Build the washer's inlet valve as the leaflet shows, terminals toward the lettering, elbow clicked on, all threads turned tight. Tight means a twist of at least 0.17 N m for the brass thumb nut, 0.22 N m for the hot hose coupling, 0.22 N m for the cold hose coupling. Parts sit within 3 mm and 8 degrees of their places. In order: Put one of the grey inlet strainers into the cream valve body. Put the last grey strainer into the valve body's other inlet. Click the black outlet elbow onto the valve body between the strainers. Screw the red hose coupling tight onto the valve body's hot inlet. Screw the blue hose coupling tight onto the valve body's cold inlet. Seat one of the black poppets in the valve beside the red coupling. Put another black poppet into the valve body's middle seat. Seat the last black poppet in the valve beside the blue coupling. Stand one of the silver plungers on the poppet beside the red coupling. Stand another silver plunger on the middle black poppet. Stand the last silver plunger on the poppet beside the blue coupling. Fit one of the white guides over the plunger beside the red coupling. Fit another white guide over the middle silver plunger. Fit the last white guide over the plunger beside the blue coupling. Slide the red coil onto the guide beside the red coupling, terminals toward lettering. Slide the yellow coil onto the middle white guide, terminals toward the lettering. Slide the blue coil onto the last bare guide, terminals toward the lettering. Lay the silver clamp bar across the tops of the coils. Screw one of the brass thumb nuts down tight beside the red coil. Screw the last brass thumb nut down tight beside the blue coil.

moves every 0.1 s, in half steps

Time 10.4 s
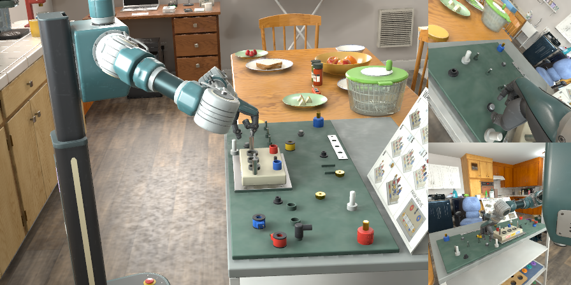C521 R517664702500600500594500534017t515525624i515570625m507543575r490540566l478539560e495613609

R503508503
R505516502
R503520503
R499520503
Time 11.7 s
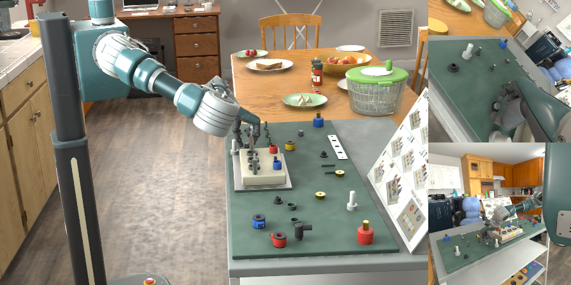C521 R518672702500600500594500534014t515526624i515567626m507543575r490540566l478539560e494615610

Rt500504500i500494500
Rt500504500i500494500
Ri500494500
Rt500503500i501494500
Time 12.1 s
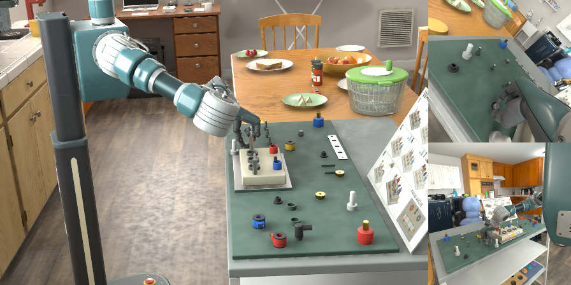C521 R518671702500600500594500534006t515531624i515560626m507543575r490540566l478539560e494615610

Rt500503500i501494500
Rt500499500i501493500
Rt500503499i500495498m500500499l501500499
Rt501508497i501492496m500500497r500500498l501500498
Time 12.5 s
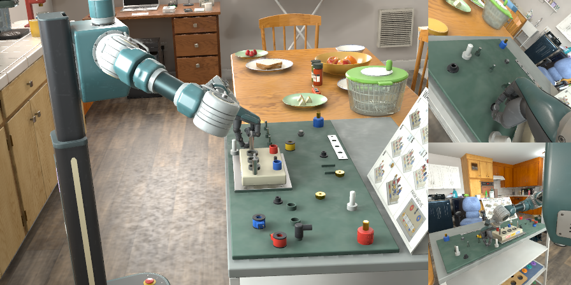C521 R518671702500600500594500534006t515530624i516557626m507543574r490540566l479539559e494615610

Rt502514496i502490495r500500497l501500497
Rm500500497r500500497
R496492501t501511497m500500497r500500497l501500497
R496480501m500500497r500500497
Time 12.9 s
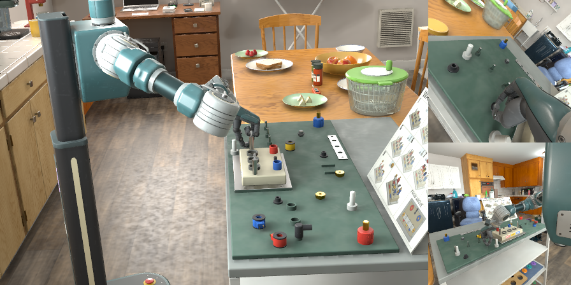C521 R518671702500600500594500534004t515532624i516557625m507544570r490540562l479539556e494615610

R498458501m500500497l500500498
R501436497m500500497r500500497l500500498
R508422482
R519424459m500500497r500501497l500501498
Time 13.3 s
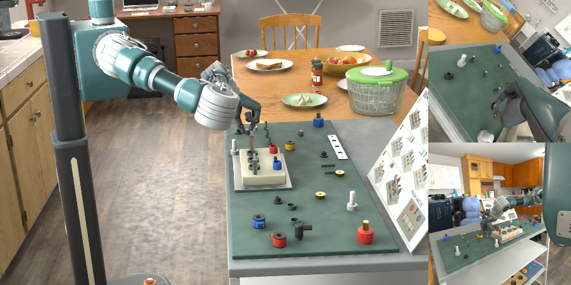C521 R519657699501600500594499534004t515532624i516557625m507544567r490540559l479540554e495610608

R531442433499500498500e465440434
R541466415m500500497l500501498e446444422
R548484404501500497500
R549494401m500501498r500501499l500501499
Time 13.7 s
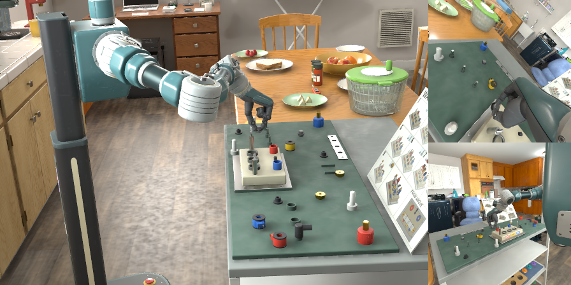C521 R529651681502600501594498534004t515532624i516557625m507544564r490541557l478541552e485600593

R544498410501500497500
R539500424
R526506448501500497500r499501499
R511514472
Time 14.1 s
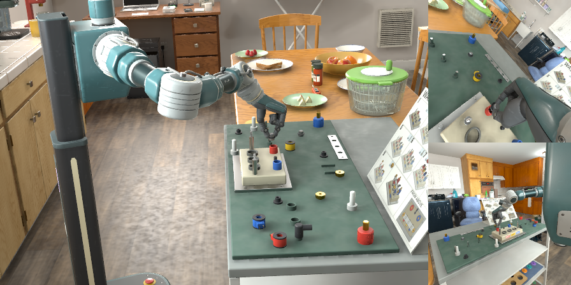C521 R536652667503600502594496534005t515532624i516557625m507545563r490542556l478541551e474594584

R503514490499500498500
hold
hold
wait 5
R499502503
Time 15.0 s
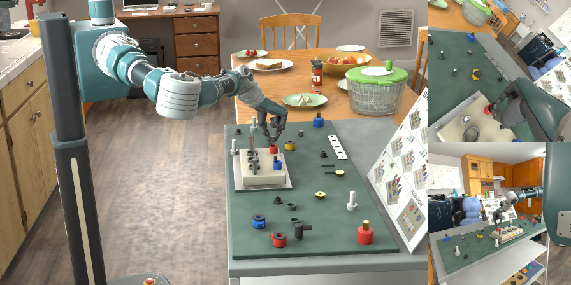C521 R536653666504600501594496534005t515532624i516557625m507545563r490542556l478542551e473594584

R499504503
R499508503498500501500
R499510503
R499510503
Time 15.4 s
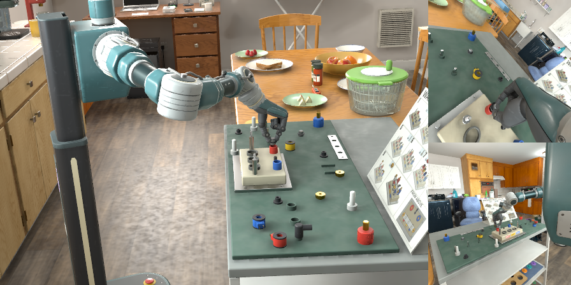C521 R537655666503600501594497534005t515532624i516557625m507545563r490542556l478542551e474595584

R498510501
R498508501
R498508501
R496508501
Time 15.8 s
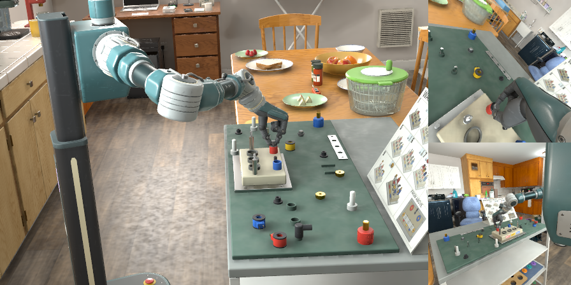C521 R537657666503600501594497534005t515532624i516557625m507545563r490542556l478542551e474595585

hold
R496502501
hold
Rt502511497r500501500
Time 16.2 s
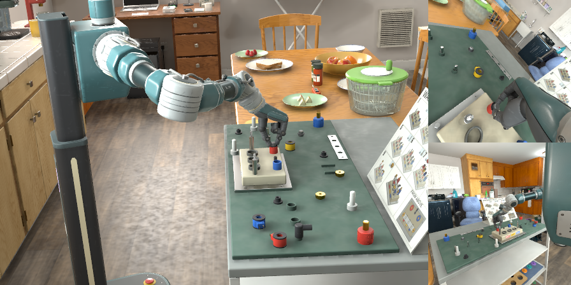C521 R537658666503600501594497534004t515532624i516558625m507545563r490542556l478542551e474596585

hold
Rt502508498i501492498
Rt500503499i500497499
Rt500499500i500501500r500499500
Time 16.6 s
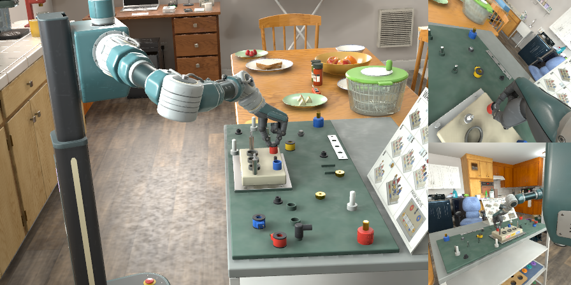C521 R537658666503600501594497534005t515532624i516559626m507545563r490543556l478542551e474596585

Rt500498500
Rt500498500i500501500
Rt500497500i500502500
R499496503t500494500i499507499m500500502r500500501l500499501
R499488503i499511499r500499504l500499504
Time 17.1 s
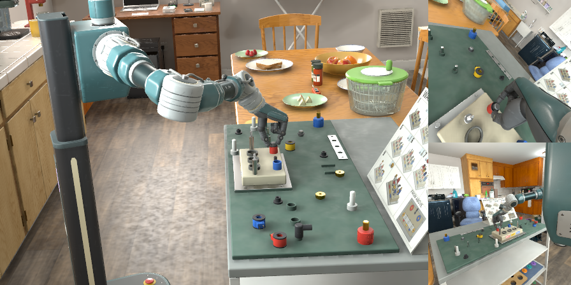C521 R537658666503600501594497534013t515526624i516564625m507545564r490542557l478541552e474596585

R499476503t500497501i499508500m500499507l500499503
R502470512500500500500m499500506r500499507l501499505
R510472526m499500506l501499504
R523484551i500499500m500500502r500500504l501499504
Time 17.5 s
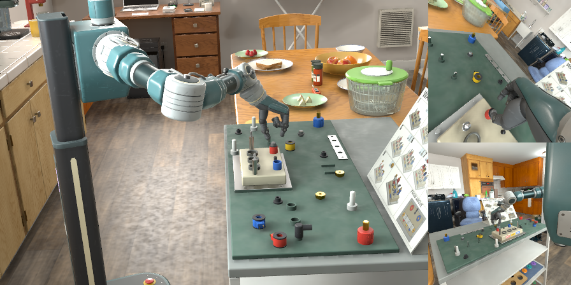C521 R538652670503600501594497534018t515524625i515570625m506544571r490540564l478539558e476596586

R533494573m500500502r500500502
R541498589m500500502e573526567
R543498595501500502500r500500501l500500501
R544498597m500500502
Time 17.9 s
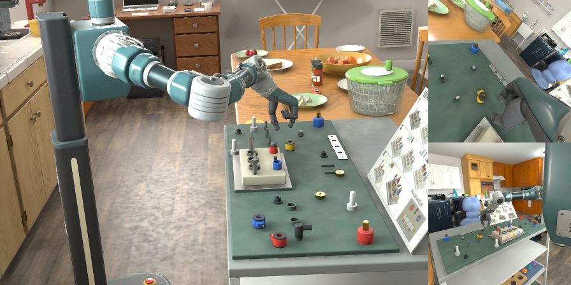C521 R547652688501600501594498534017t515524625i515570625m506544573r490540566l479539559e491601599

R544498597498500501500m500500502
R546498596
R544502597
R543512595500500500500e542514593
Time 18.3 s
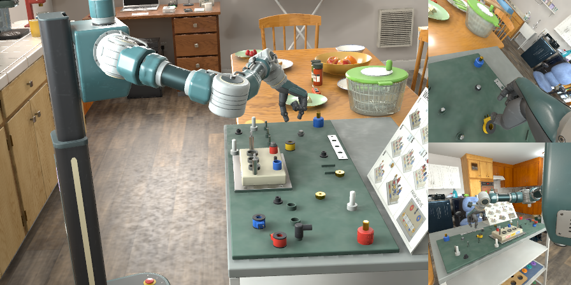C521 R557653708501600500594499534017t515524625i515570625m506544574r490540566l478539560e503606619

R542524591e535512591
R534540577
R526550561
R515544535
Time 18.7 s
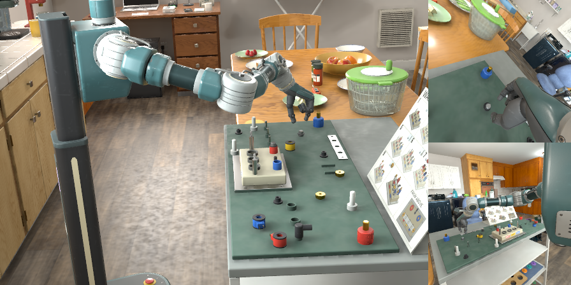C521 R564661723500600500594500534017t515524625i515570625m506544574r490540566l478539560e509609636

R505528515
R499512503
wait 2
R498500501
hold
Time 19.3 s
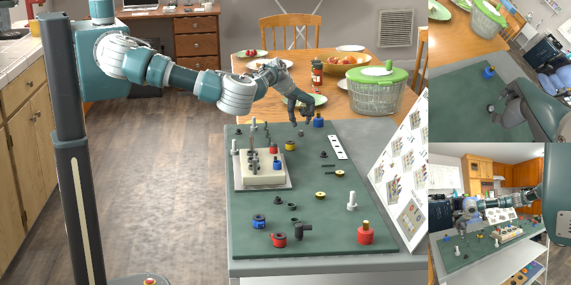C521 R565664724501600500594499534017t515524625i515570625m506544574r490540566l478539560e508612638

hold
hold
R498506501
R498516501
R496522501
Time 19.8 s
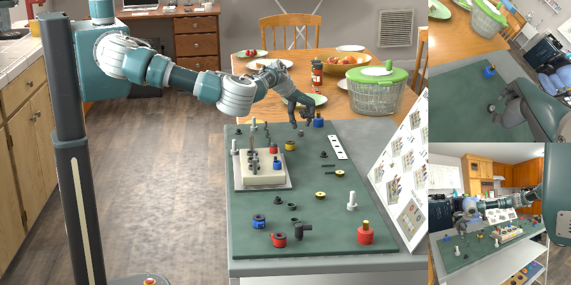C521 R565666724501600500594499534017t515524625i515570625m506544574r490540566l478539560e508612639

R496522501
R496520501
R498516501
R498512501
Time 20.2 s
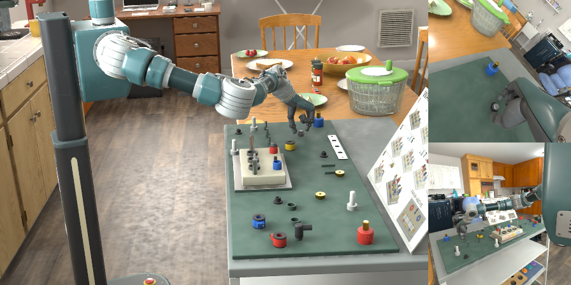C521 R565670724501600500594499534017t515524625i515570625m506544574r490540566l478539560e508614639

R497508499
hold
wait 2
Rt500506500i500495500
hold
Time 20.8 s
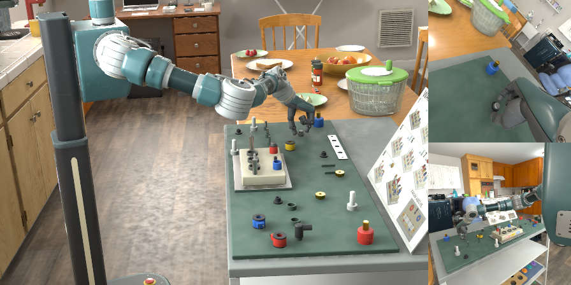C521 R565671724501600500594499534016t515526625i515569625m506544574r490540566l478539560e507615639

Rt500506500i500495500
Rt500505500i500495500
Rt500505500i500495500
Rt500506500i501495500
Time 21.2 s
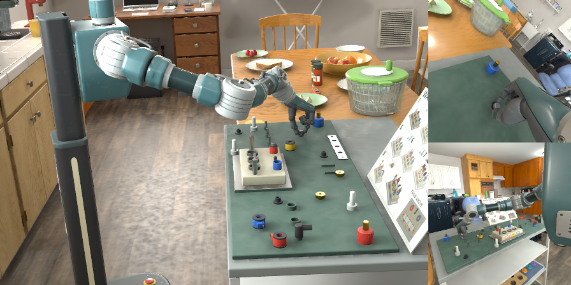C521 R565671724501600500594499534005t515533625i515562626m506544574r490540566l478539560e507615639

Rt500506500i501494500
Rt500505498i500495498
Rt501509497i501491497m500500497r500500498l501500498
Rt501512495i502488495r500500497
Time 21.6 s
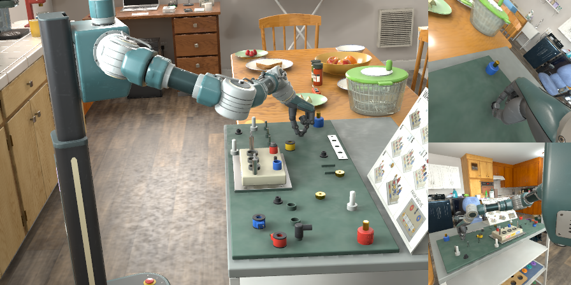C521 R565671724501600500594499534003t515534625i515561626m506544574r490540566l479539559e507615639

R497494503i502489496m500500497l501500497
R497482503t501513496i502488496m500500497r500500497l501500497
R498460501m500500497r500500497
R497438497m500500497r500500497l500500498e508470493
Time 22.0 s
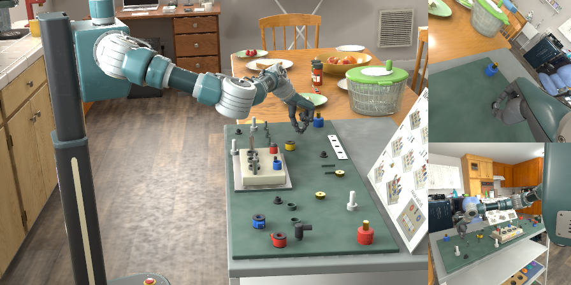C521 R565668724501600500594499534003t515535624i516560625m506544570r490540562l479539556e508614639

R492424484m500500497r500500497l500500498e507460478
R484420463
R478434438m500500497r500501497l500501498
R470454417
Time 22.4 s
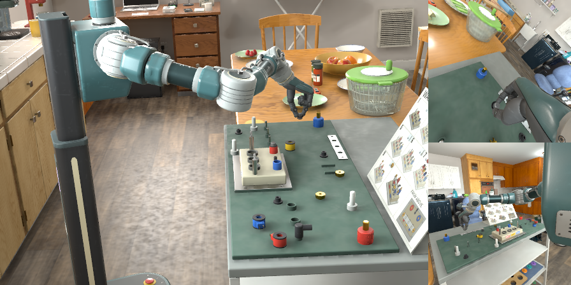C521 R563652717501600501594499534003t515535624i516560625m507544567r490540559l479539553e508606630

R465478404t502513496m500500497l500501498
R464490400
R464498400500500500500m500501498r500501499l500501499
R464498400
